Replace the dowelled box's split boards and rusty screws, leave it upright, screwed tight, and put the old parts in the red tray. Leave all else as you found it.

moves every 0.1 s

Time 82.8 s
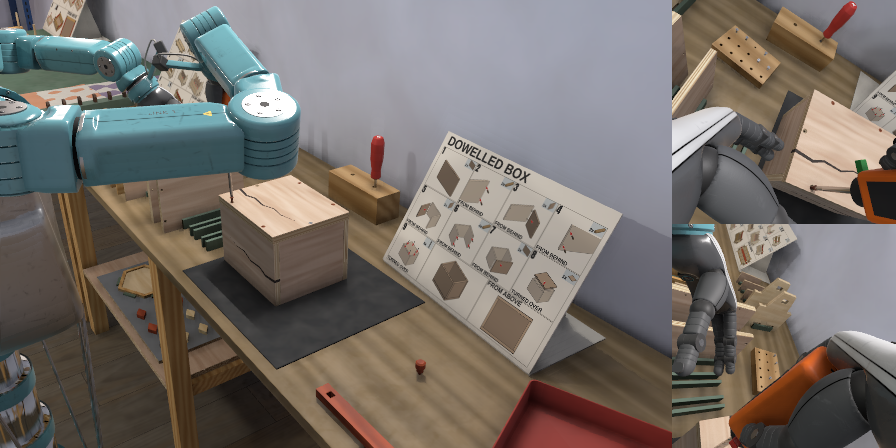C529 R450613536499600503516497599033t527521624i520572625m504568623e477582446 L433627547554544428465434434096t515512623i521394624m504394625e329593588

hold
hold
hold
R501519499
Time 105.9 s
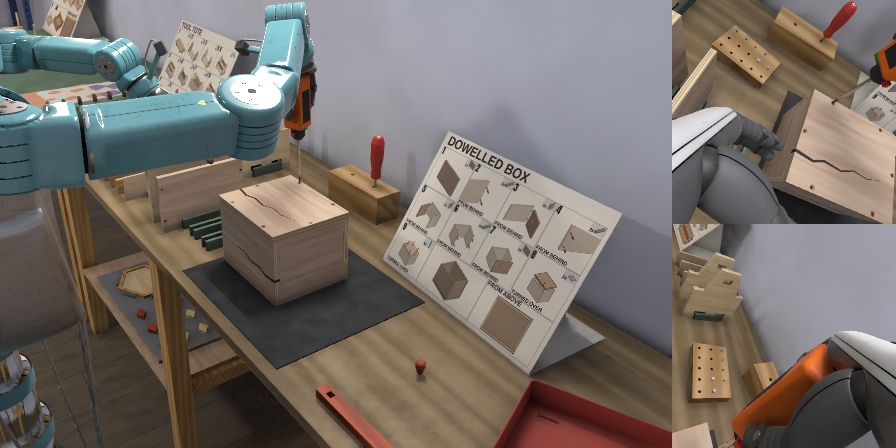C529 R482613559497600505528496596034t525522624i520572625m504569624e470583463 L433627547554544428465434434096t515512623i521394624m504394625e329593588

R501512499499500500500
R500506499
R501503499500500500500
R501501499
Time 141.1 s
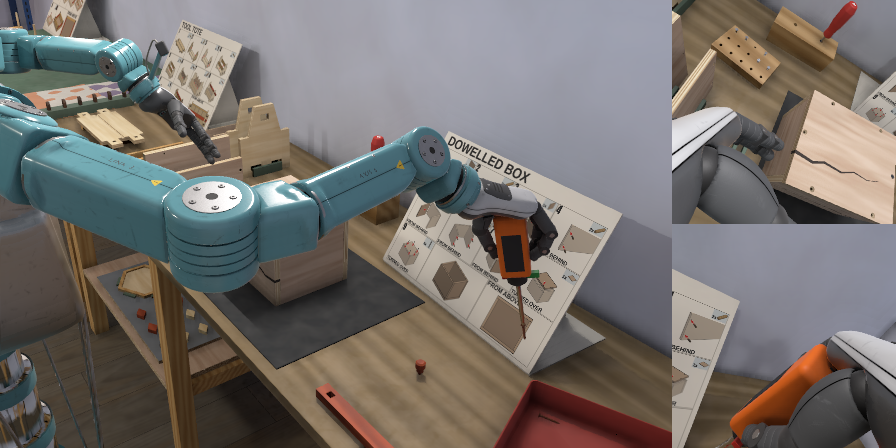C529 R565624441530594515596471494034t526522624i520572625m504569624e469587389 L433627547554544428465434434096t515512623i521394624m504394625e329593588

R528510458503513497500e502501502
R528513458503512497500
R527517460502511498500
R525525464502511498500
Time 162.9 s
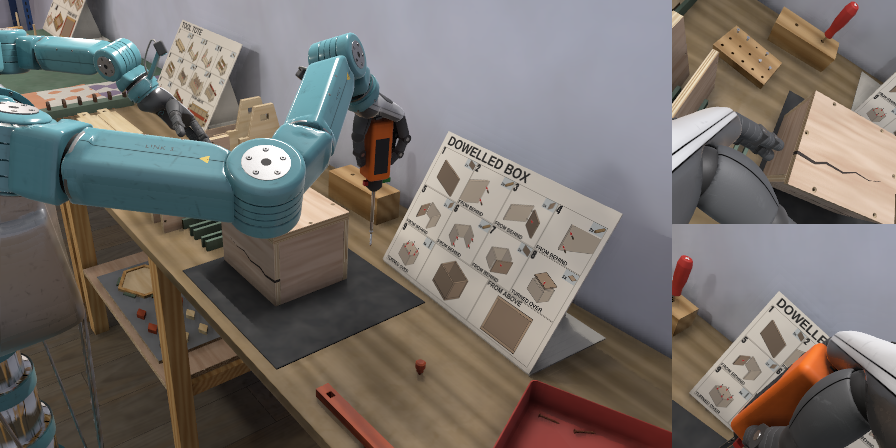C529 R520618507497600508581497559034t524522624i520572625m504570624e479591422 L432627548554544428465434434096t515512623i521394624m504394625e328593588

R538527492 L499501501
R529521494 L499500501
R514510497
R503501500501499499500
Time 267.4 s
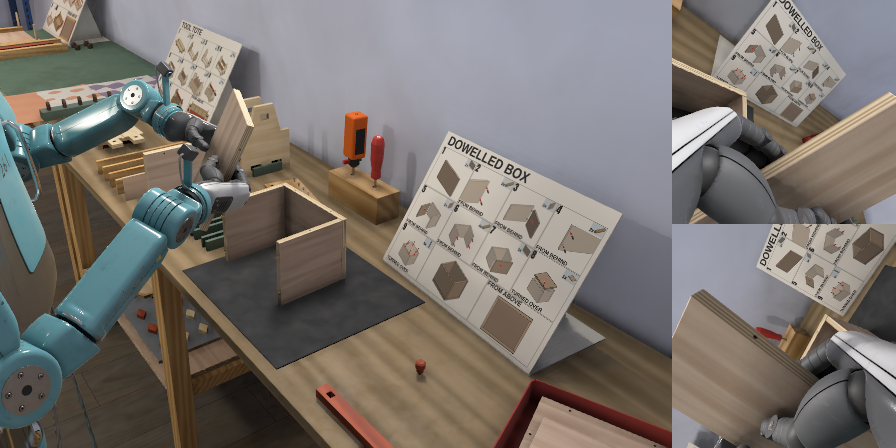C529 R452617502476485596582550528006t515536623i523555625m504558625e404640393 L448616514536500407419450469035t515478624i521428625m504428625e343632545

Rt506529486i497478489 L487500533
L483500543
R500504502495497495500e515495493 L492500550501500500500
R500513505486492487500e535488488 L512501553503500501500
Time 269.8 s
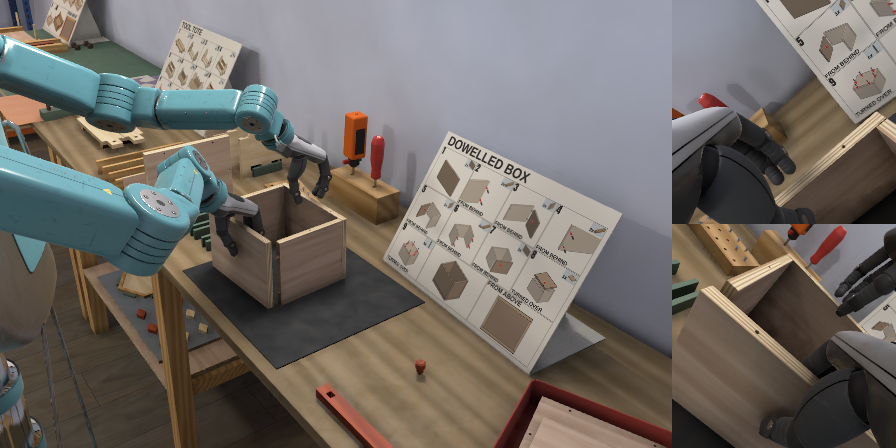C529 R455668518500600500578500563006t516535623i521556625m504557625e439609429 L487652544500600500423500437035t515478624i521428625m504428625e396606544

hold
R501501502503500501500 L499517500
R502503504505500501500 L499534501500501500500
R503504503504500500500 L499542500
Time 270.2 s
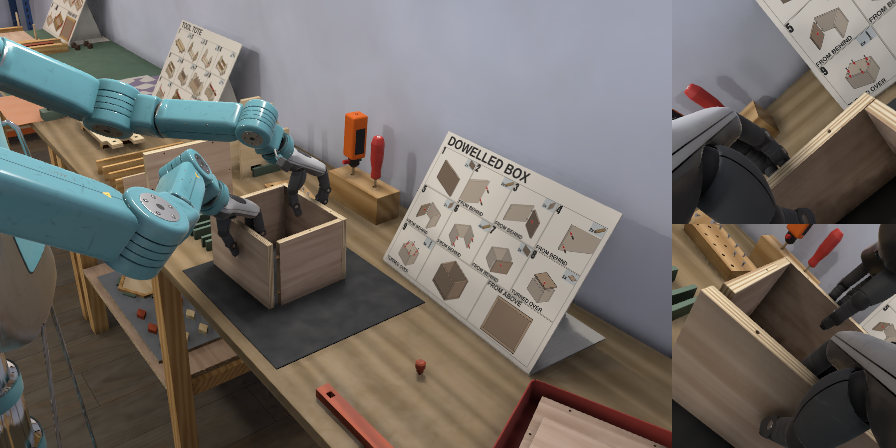C529 R456669519499600505578497563006t516535623i521556625m504557625e438610428 L487661544500600500422500437035t515478624i521428625m504428625e396608543

R502503502 L500538500
R501502501 L500525500
L500509500
hold
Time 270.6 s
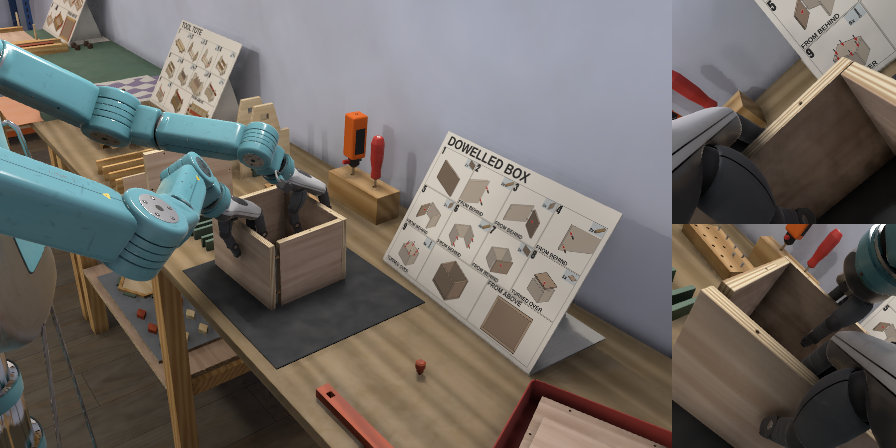C529 R456670519500600506578497563006t516535623i521556625m504556625e438610428 L487669544500600500422500438035t515478624i521428625m504428625e396611539

R500500501t503529487
hold
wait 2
R502500501t505536481i499473485m500488494
R503500503t505538479i499471484m500487493
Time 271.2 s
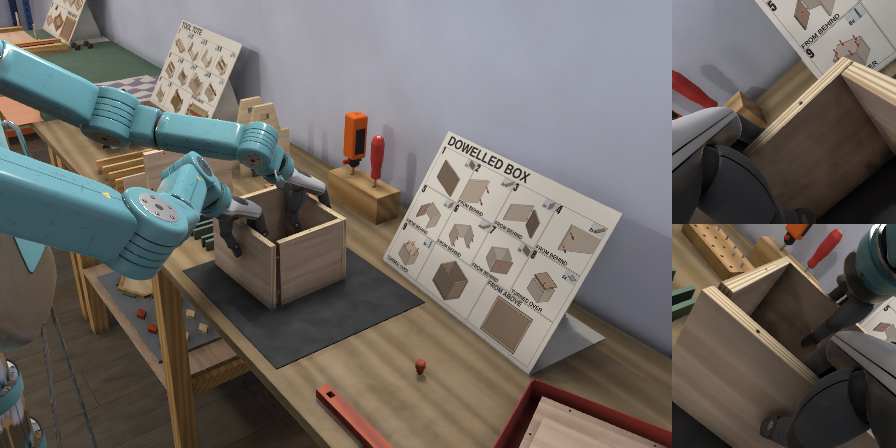C529 R456670520500600506578497563005t515535623i520556625m504556625e438610429 L487669544500600500422500437035t515478624i521428625m504428625e396611539

R505501504t505540478i498470483m501485493
R505500504
R505500504 L499500499
R506500505 L497500497
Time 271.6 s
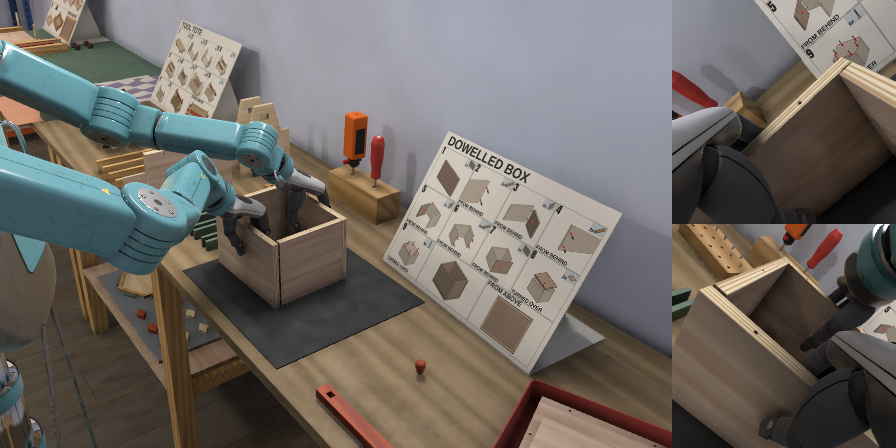C529 R458670521500600505578497563005t516534624i521554625m506555625e437609430 L487669544500600500422500438036t515478624i521428625m504427625e395611539

R508500506 L495501496
R509500507i497472484m499488494 L493501494
R511500507 L492502493i500505500m500505499
R512500508t506544476i498474485m499489493 L491502492i500509499m500509498
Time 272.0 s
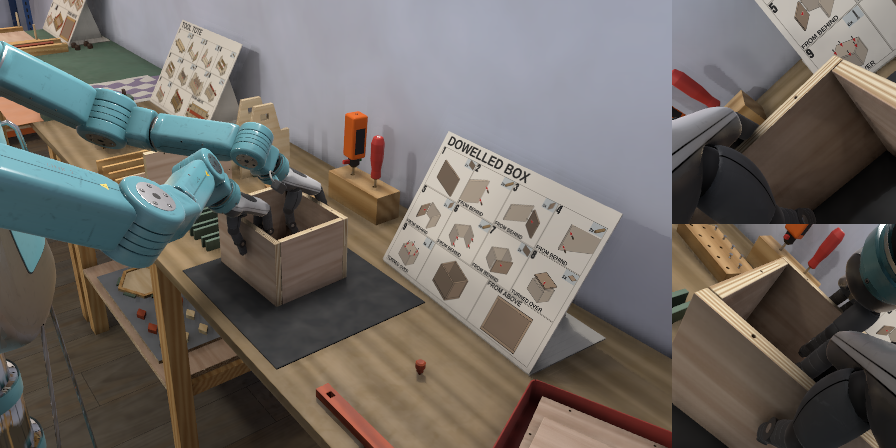C529 R460670523498600505578498563005t515530625i521550624m505551623e437608433 L485669543501600501422501437045t515478624i521418626m504418627e393612540

R513500508 L491503491i500513499m500513497
R512500507 L491504490i499516498m500516496
R511499506502500498500i499481488m501495498 L492505491i499519498m500519496
Rt507552474 Li499521497m500521495
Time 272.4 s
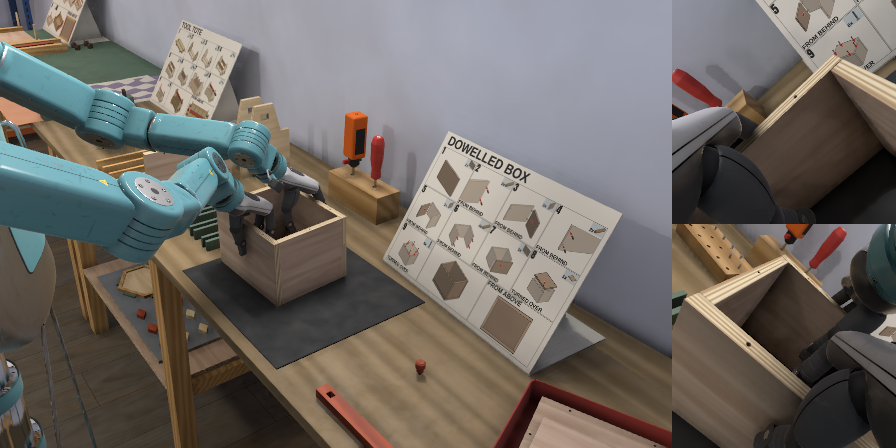C529 R461670524498600505577499563006t514523625i520544621m504545620e436607435 L484668542501600501422501437047t515478624i521417626m504417627e392613541

Li499524497m500523494
R509500503 L494506492i499526496m500525493
R505500500m500498498 L498506495i499528495m500527492
R501500496 L502506499i499529495m501528492
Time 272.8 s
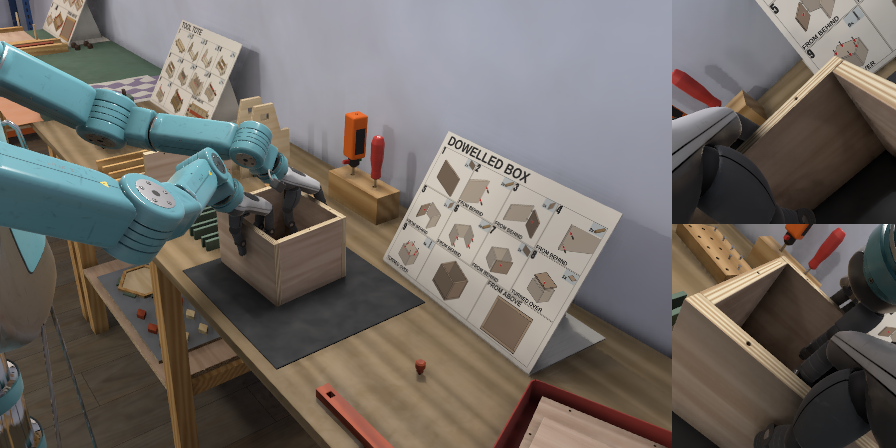C529 R460670524498600505577498563005t514524625i520545622m504546620e436608434 L485668543501600501422501437040t515478624i521423626m503423626e393613541

R497500493 L505505502i500528494m501527491
R495500492 L506503501i500523494m501522492
R497500495t507549476i499480488m501494497 L504501499
Ri499478486m501492496 Li499509496m501508496
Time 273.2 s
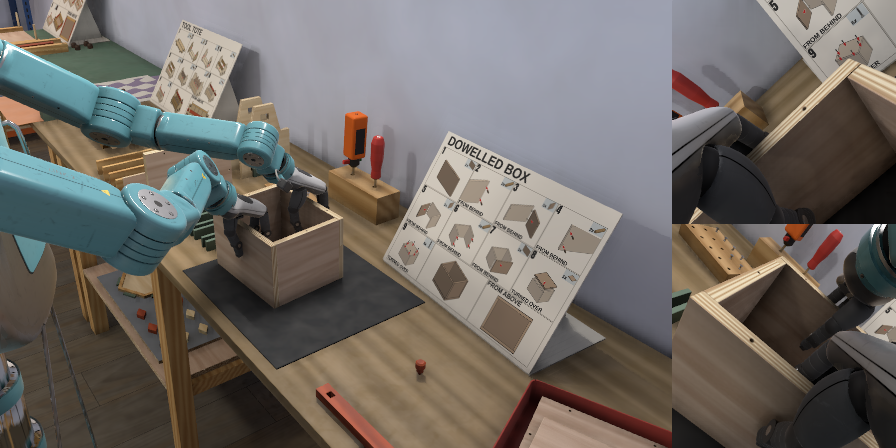C529 R458670522499600506577497563005t514528625i520548623m503549622e437610430 L487669545500600500422500437021t515478624i521442622m504442621e396611539

Li500504498m501503498
Li500501500m501500500
Li500499501m500497501
Li500497501m500496502
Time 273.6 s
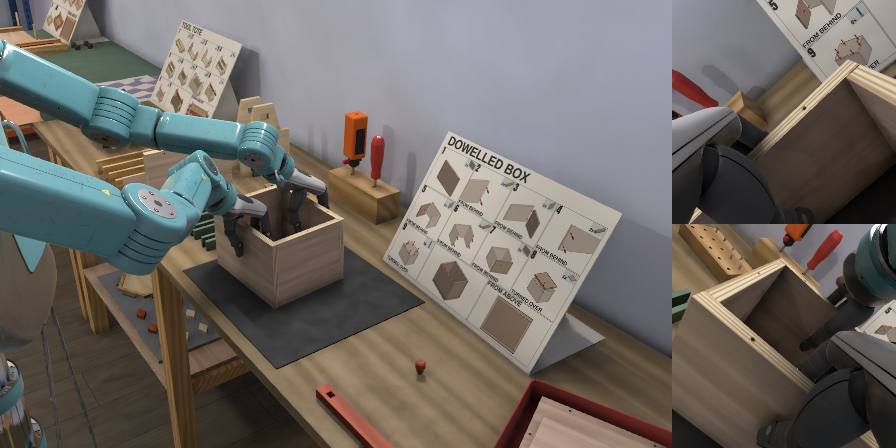C529 R458670522499600506577497563005t514528625i520548623m502549622e437610430 L487669544500600500422500437024t515478624i521439624m505438622e396611539

Li500496501m500495502
Rt506547477i498476485m503491494 Li500495501m500494502
Rt504532488i499484491m502493496 Li500495501m499494502
Rt501508498i500496498m501498499 Li500494501m499494502
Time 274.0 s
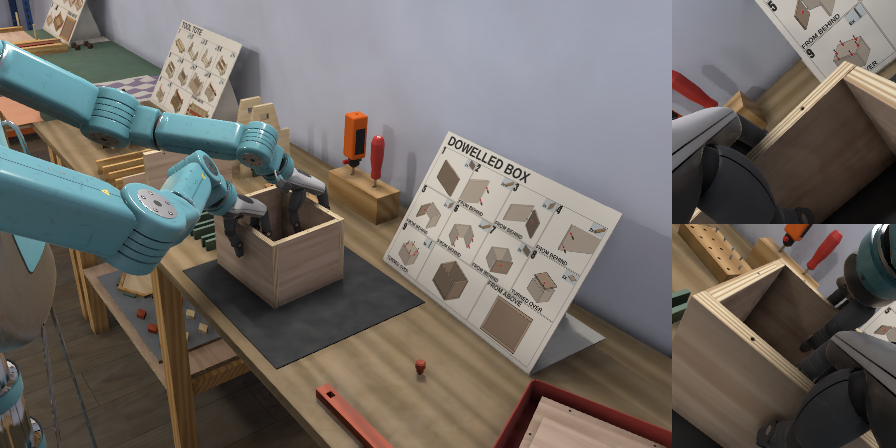C529 R458670522500600506578496563006t514528625i521549623m502549622e437610430 L487669544500600500422500437031t515478624i521433625m504432624e395611539

Rt500499500i500501500m500501500 Li500495501
Rt500499500i500502500m500502500
Rt500499500i500502500m499502500 Li500498500m500499500
Rt500499499i500502500m499502500
Rt500497499i500509501m499509501
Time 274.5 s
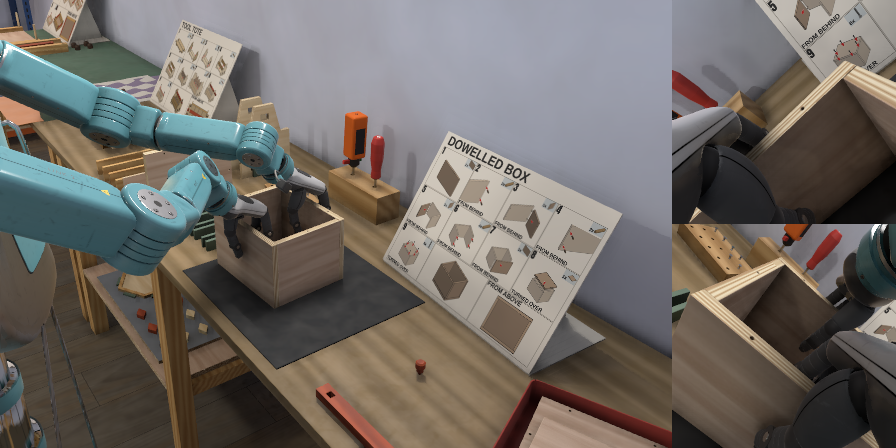C529 R459670521500600506578496563011t515525625i521551623m501552622e437610430 L487669544500600500422500437035t515478624i521429625m504429625e395611539

Rt500494499i500516502m499515502
Rt500493500i500518502m501518503
Rt501497500i500513501m501513502
Ri500507500m502507501
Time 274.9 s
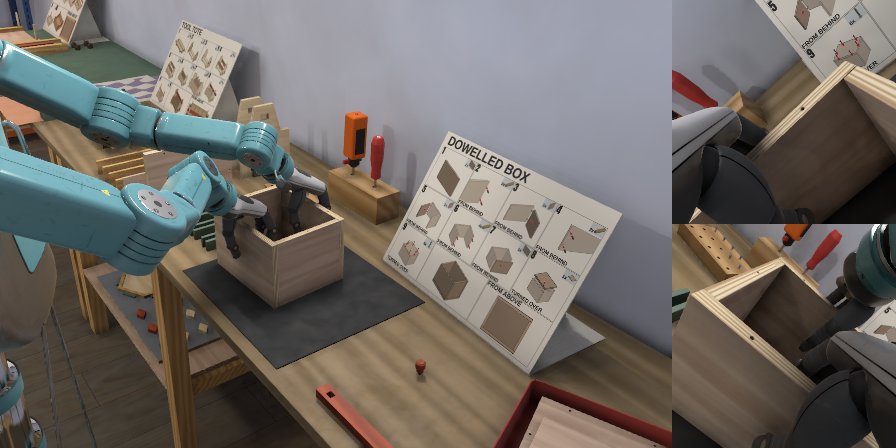C529 R459670521500600506578496563035t515519624i521569625m502570625e437610430 L487669544500600500422500437035t515478624i521428625m504428625e395611539

Ri500503500m502503500
Rt500501500
Ri500501500
hold
hold
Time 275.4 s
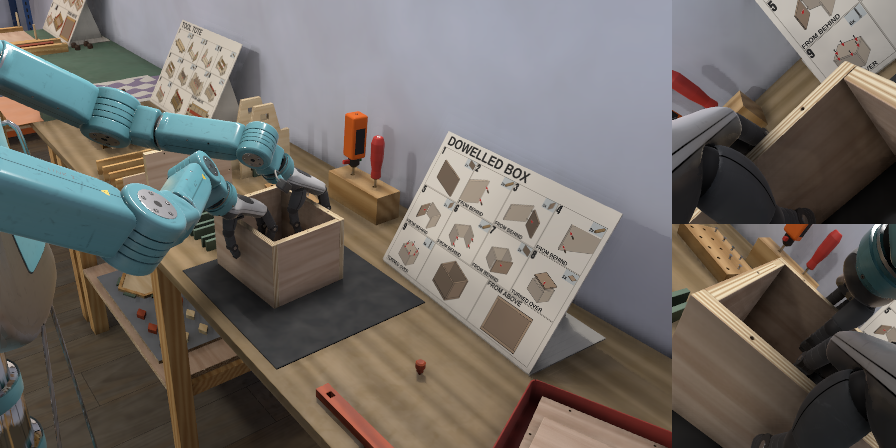C529 R459670522500600506578496563037t515520624i521573625m504572625e437610430 L487669544500600500422500437035t515478624i521428625m504428625e395611539

R500496500 L500496500
R500483500e510488499 L500483500
R500467500e518477498 L500468500e500490513
R500453500e520473498 L500453500
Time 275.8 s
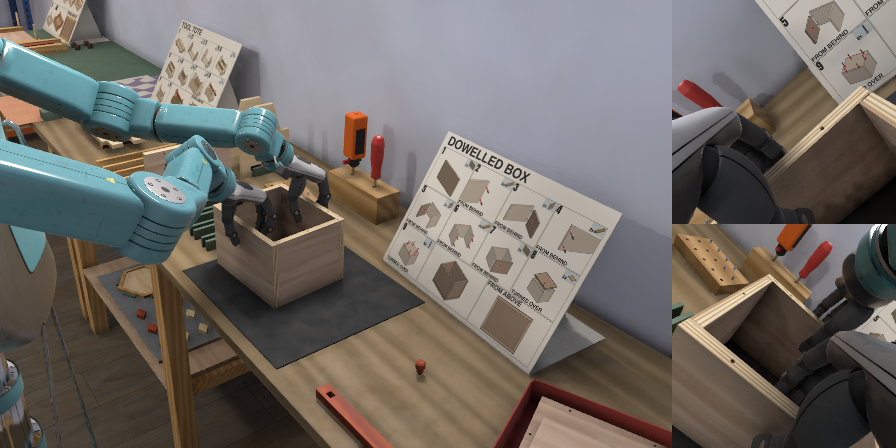C529 R459660522500600506578496563037t515520624i521573625m504572625e441605430 L487660544500600500422500437035t515478624i521428625m504428625e395609542

R499452499e518474499 L500452500
R500470499e511482500 L500470500
R500490500 L500490500
hold
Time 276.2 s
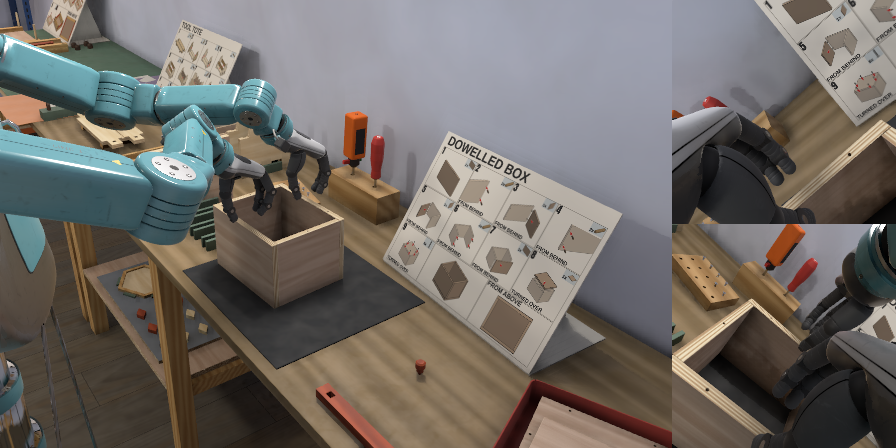C529 R458650521500600506578496563037t515520624i521573625m504572625e446598429 L487649544500600500422500437035t515478624i521428625m504428625e396605545

hold
hold
Le500505496
Le499511489
Le499515485
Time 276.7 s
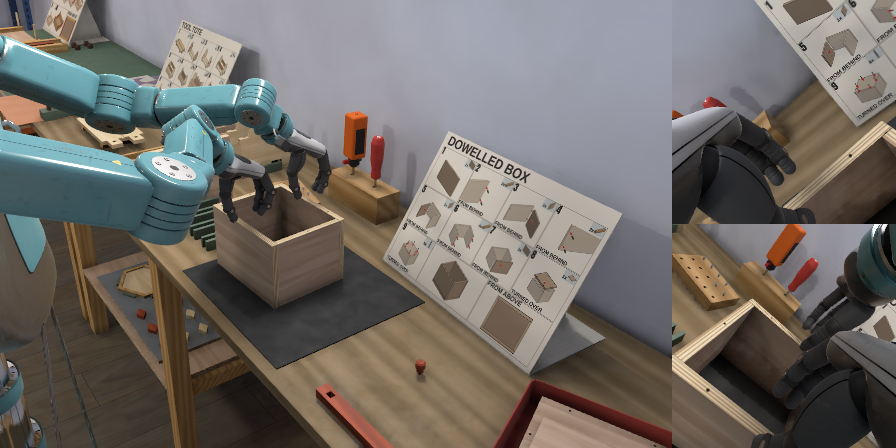C529 R458650521500600506578496563037t515520624i521573625m504572625e446598429 L487649544500600500422500437035t515478624i521428625m504428625e396607543

Le499514483
L500501500500500500500e500514482
Le500512482
hold
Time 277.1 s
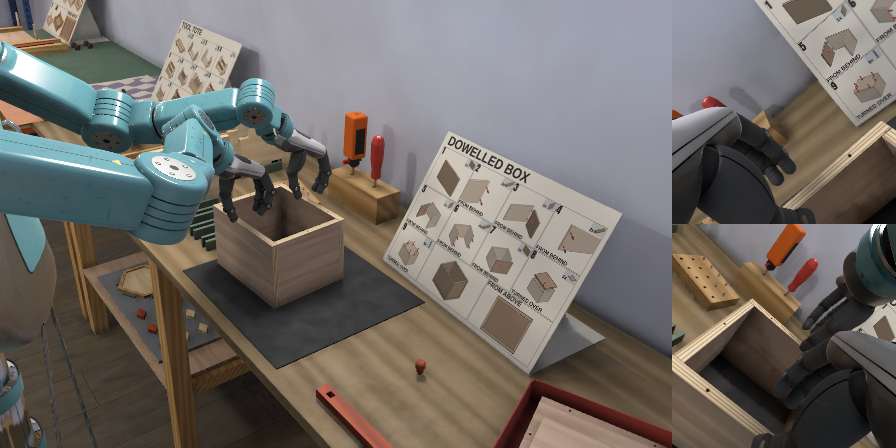C529 R458650521500600506578496563037t515520624i521573625m504572625e446598429 L487649544500600499422499438035t515478624i521428625m504428625e396613536

hold
hold
R503493489499490497500 L480488509496509504500
R506486477499480494500 L460477517492518508500
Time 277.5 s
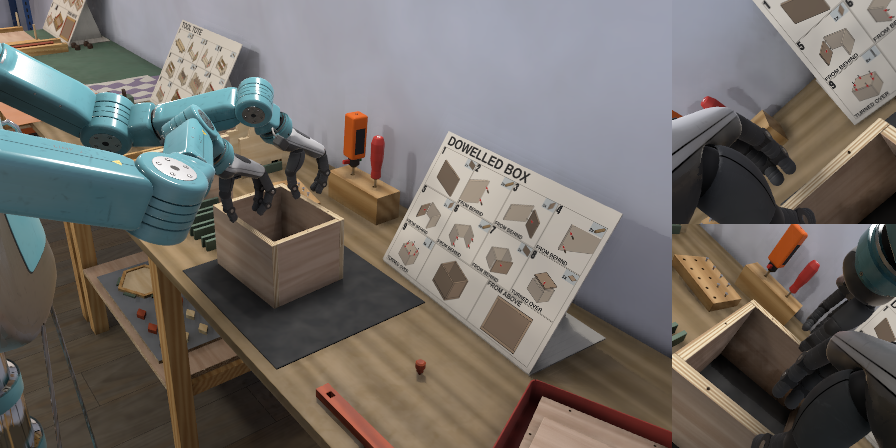C529 R459649520501600506574495567037t515520624i521573625m504572625e447597427 L484648545498600498419497441035t515478624i521428625m504428625e394614538

R508486471499475493500 L448478523491524510500
R508490472498475494500 L446486524491526510500
R508494472498475494500 L445491527492527506500
R508496472499475494500 L445494529494528502500
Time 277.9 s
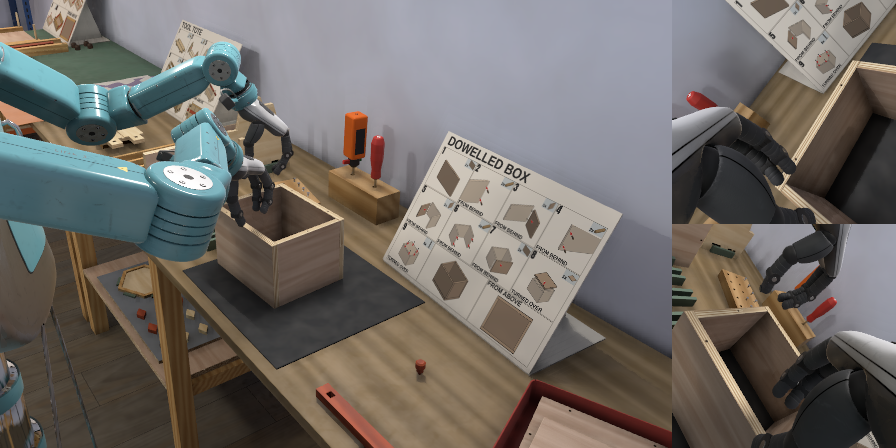C529 R462644508509599506545491589037t515520624i521573625m504572625e455593411 L462641555484598490405482474035t515478624i521428625m504428625e379614553

R508498471499475494500e512483465 L445495530497528498500
R508498471498475493500 L445494530499528495500
R508499471498475493500 L447494531502528493500e447496521
R508500472498475494500 L450495532505527490500
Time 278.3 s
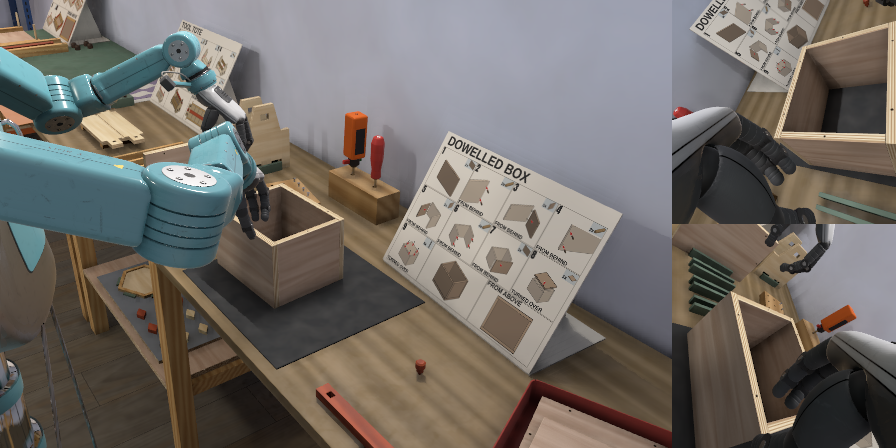C529 R466643496517598508509490599037t515520624i521573625m504572625e460586397 L439639568487599495402488514035t515478624i521428625m504428625e357614564

R508500472498475494500 L453495531507526489500
R508499471498475494500 L455494529509525488500
R509499471498475494500 L459495526511524487500
R510499472499475493500 L464496523514524487500e461496497
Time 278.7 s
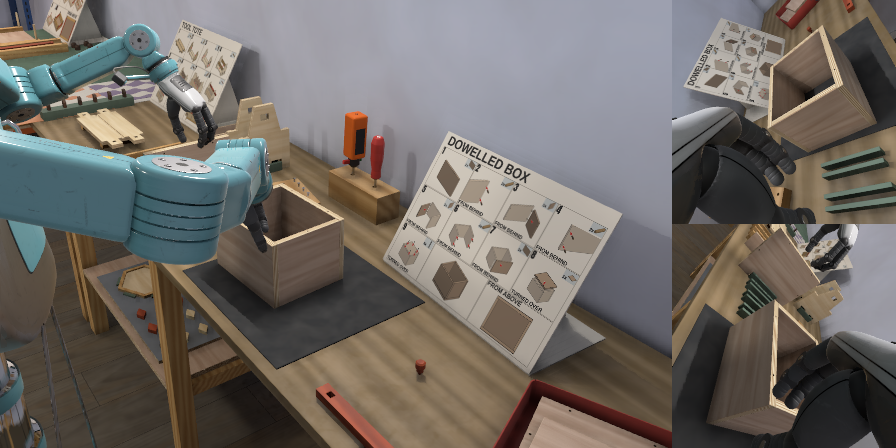C529 R469643484522597513472493596037t515520624i521573625m504572625e461579387 L422636581507599510412501548035t515478624i521428625m504428625e335610568

R509500472499475493500 L468499521515523487500
R508500471498475493500 L470504519516522488500
R508499471498475494500 L471513518517521488500
R507499474499476494500 L473519517516520488500
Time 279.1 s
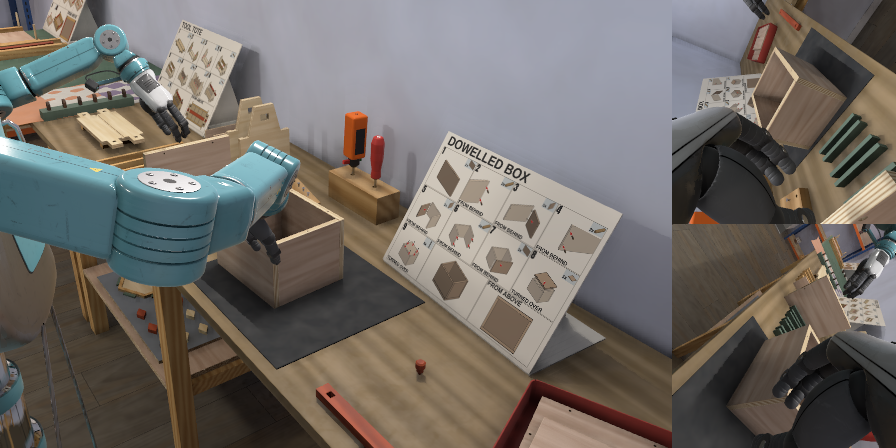C529 R473642472526595520440499580037t515520624i521573625m504572625e459580378 L410638589531591526433502574035t515478624i521428625m504428625e322612563

R505500484499484496500 L483515511510512492500
R502501494 L494506505
hold
hold
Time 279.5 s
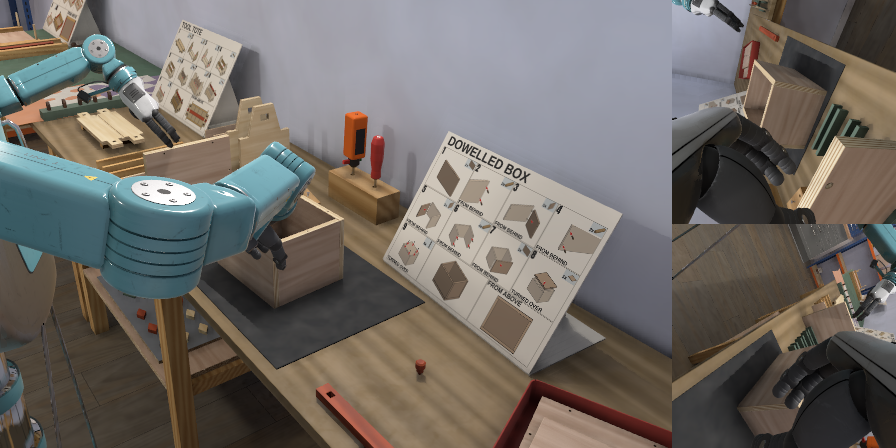C529 R474642468526594523429502571037t515520624i521573625m504572625e459581377 L406641593541586530441500581035t515478624i521428625m504428625e319614560

hold
L506512503500501501500
L512524508
L515529510
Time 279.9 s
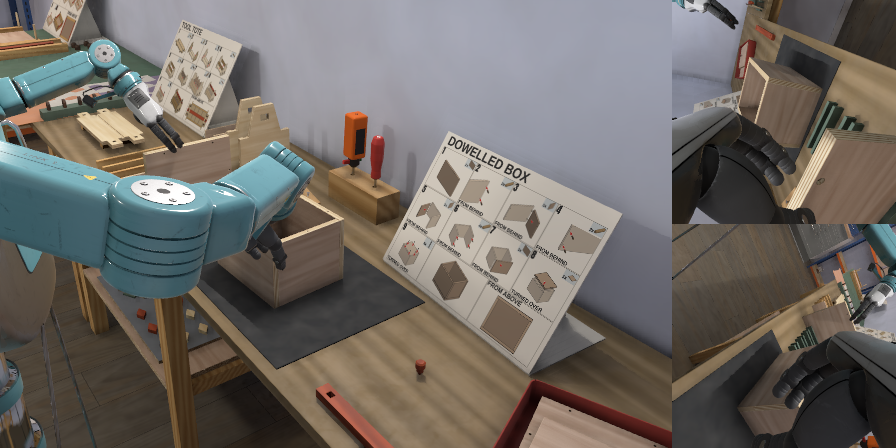C529 R474642468526594523429502571037t515520624i521573625m504572625e459581377 L408646594540587529442500581035t515478624i521428625m504428625e321614561

L514529510
L513529510
L512527509
L508517505
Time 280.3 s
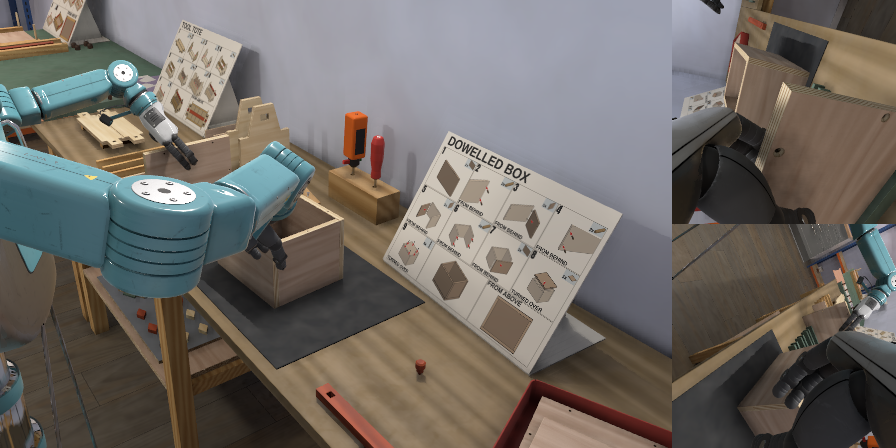C529 R474642468526594523430502571037t515520624i521573625m504572625e459581377 L414658598540587529442500581035t515478624i521428625m504428625e329617561

L503506502
hold
hold
L500500500
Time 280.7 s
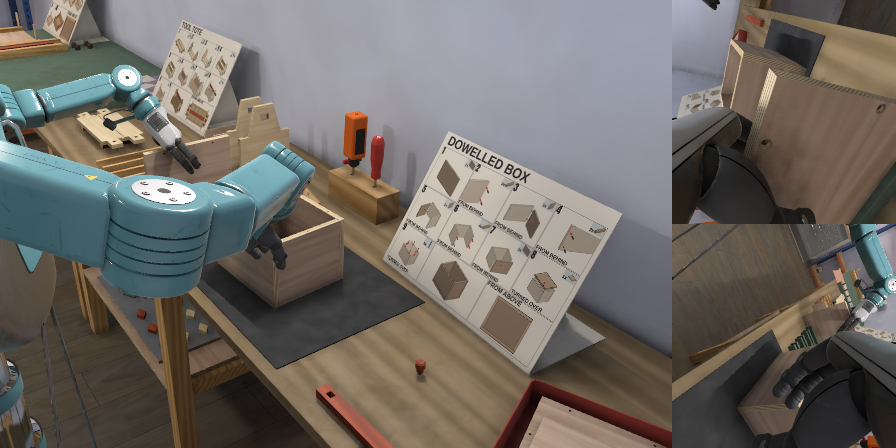C529 R474642468526594523429502571037t515520624i521573625m504572625e459581377 L414660599540587529442500581035t515478624i521428625m504428625e330617561

Lt500498500i500502500m500503500
Lt500496500i500505500m500505500
Lt500496500m500505500
Lt500496500i500505500m500505500
Lt500497500i500505500m500505500
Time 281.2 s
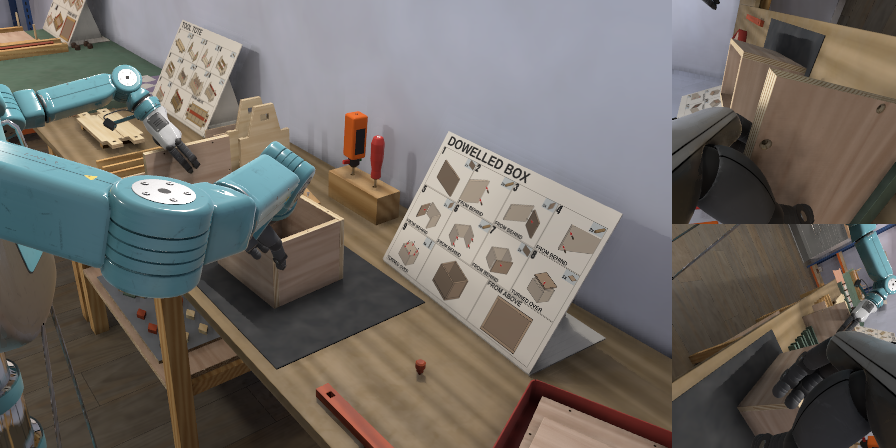C529 R474642468526594523430502571037t515520624i521573625m504572625e459581377 L414660599540587529441500581026t515474624i521433625m504434625e330617561

Lt500497500i500505500m500505500
Lt500497500i500505500m500505500
Lt500496500i500505500m500505500
Li500505500m500505500
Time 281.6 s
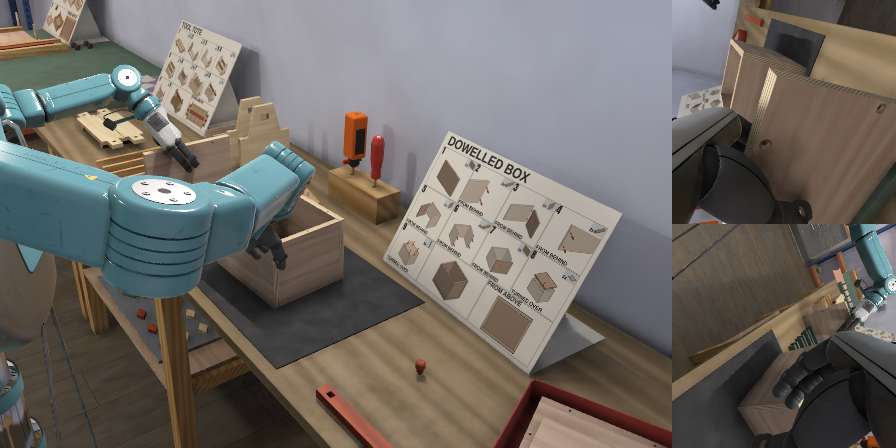C529 R474642468526594523430502571037t515520624i521573625m504572625e459581377 L414660599540587529441500581016t516471624i521439625m504440626e330617561

Lt500496500i500505500m500506500
Lt500499500i500505500m500501500
Lt500494499i500504499m500502499
Lt502480493i499512495m501507496
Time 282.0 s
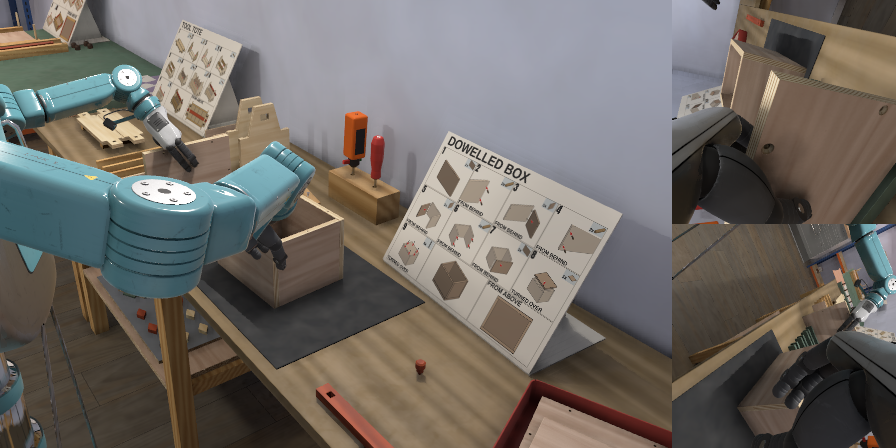C529 R474642468526594523430502571037t515520624i521573625m504572625e459581377 L414660599540587529441500581012t516469624i521443626m504442626e330617561

Lt503467486i498520490m501512494
Lt504464482i498523488m501513493
Lt504464482i499524488m500514493
hold
L500497500t504465483
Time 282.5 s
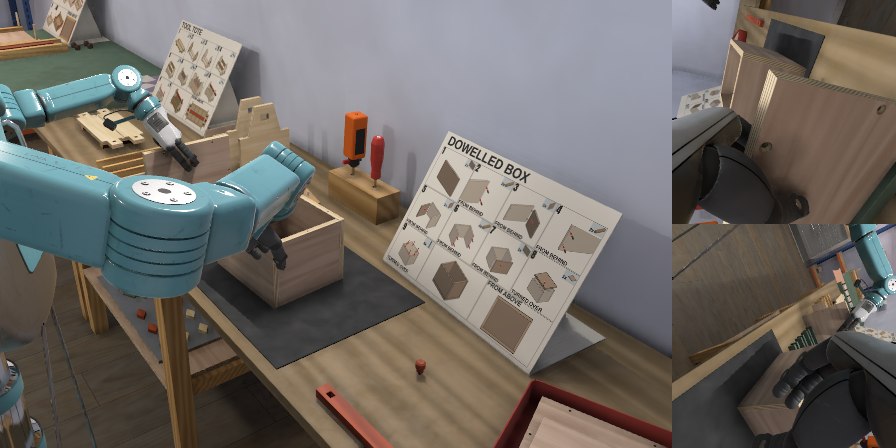C529 R474642468526594523430502571037t515520624i521573625m504572625e459581377 L414660599540587529442500581009t515467624i520444625m502443625e330617561

L500493500
L500486500
L500481500
L500474500
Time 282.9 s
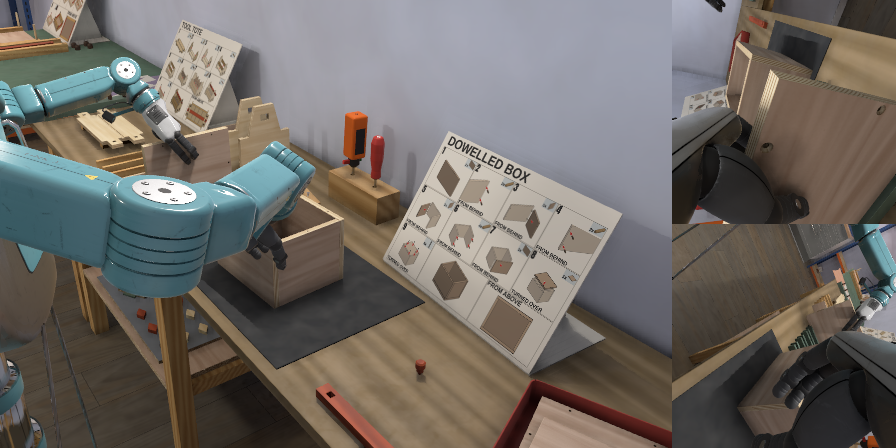C529 R474642468526594523429502571037t515520624i521573625m504572625e459581377 L414654599540587529442500581009t515467624i520444625m502444625e329616562

L500470500
L500478500
L500491499
hold
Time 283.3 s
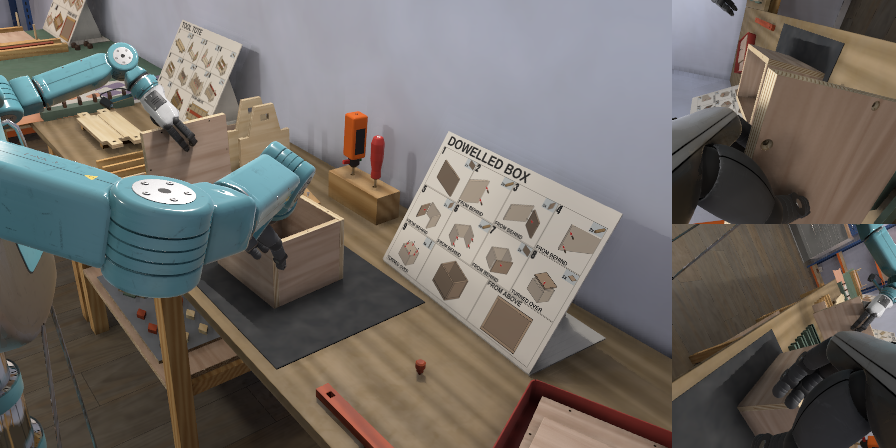C529 R474642468526594523430502571037t515520624i521573625m504572625e459581377 L414647599540587529442500581008t516467624i520443625m502444625e328613564

hold
hold
L508490482507508505500
L516482465514516509500
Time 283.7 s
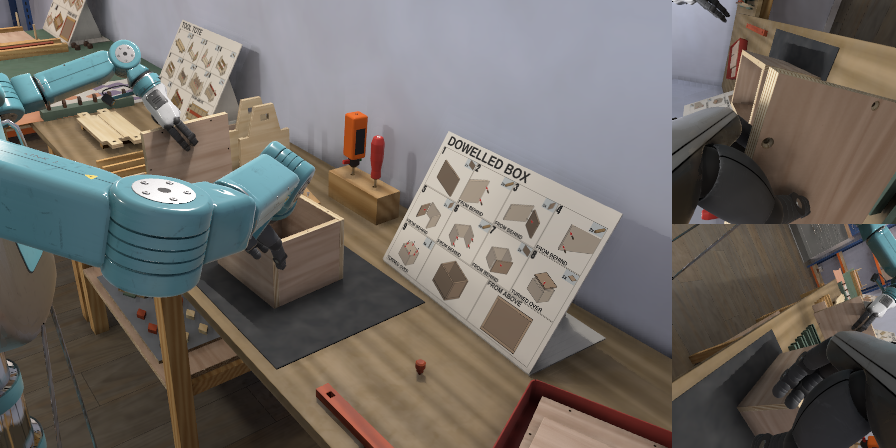C529 R474642469526594523429502571037t515520624i521573625m504572625e459581377 L417645594539587532448492585008t516467624i520443625m502444625e329612565

L519480457518519511500
L518484459519519510500t502464482m503512494
L516487461519519508500e520493508
L515488463519519507500e523497505
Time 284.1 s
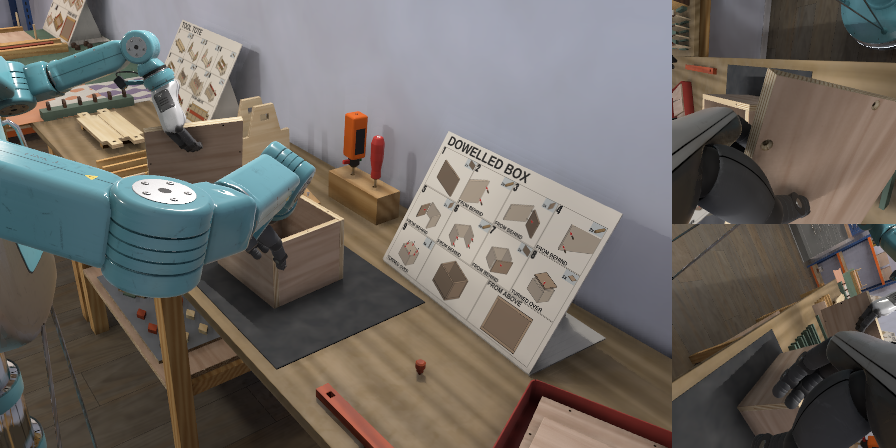C529 R474642469526594523430502571037t515520624i521573625m504572625e459581377 L424639578537581545475462589008t516467624i520443625m504444625e335608569

L514488465519519506500
L514487466519519504500
L513488466519519502500
L512488467520520501500
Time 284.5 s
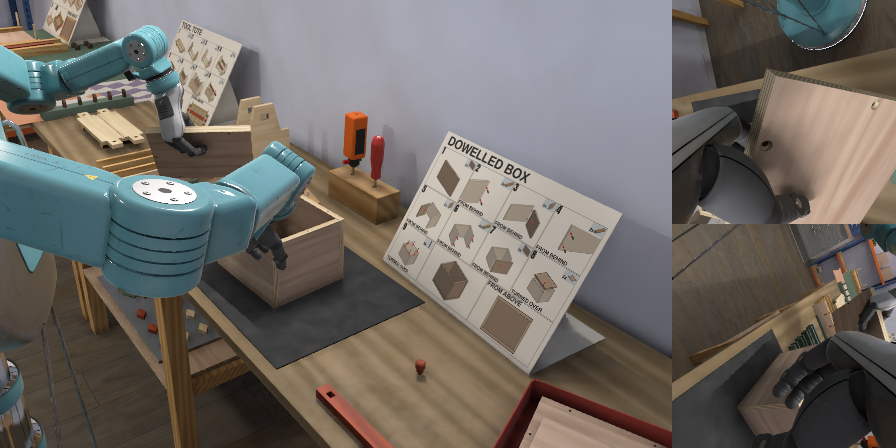C529 R474642468526594523430502571037t515520624i521573625m504572625e459581377 L430633564547568555502436577008t516467624i520443625m504444625e345607570

L512489469520520500500
L512490469520519499500
L512494469520519497500
L512499469520519496500
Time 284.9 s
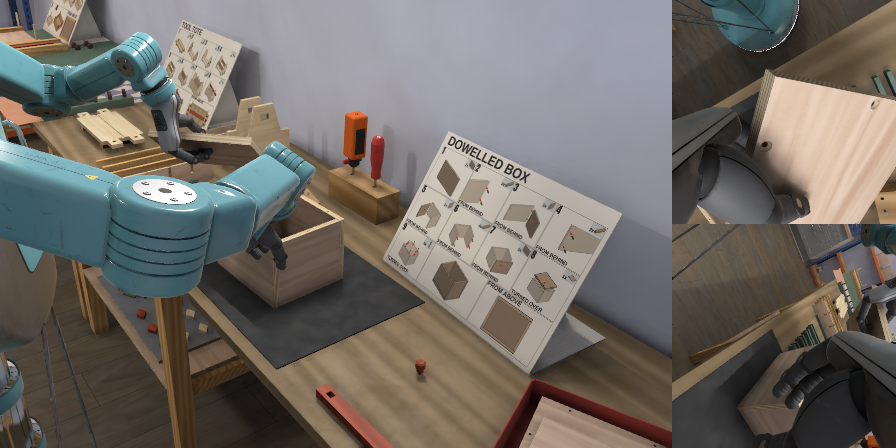C529 R474642468526594523430502571037t515520624i521573625m504572625e459581377 L436630551565550557518417552008t516467624i520443625m504444625e355608569

L512506469520519494500
L512513468519519493500
L513518468519519491500
L514520467518519490500
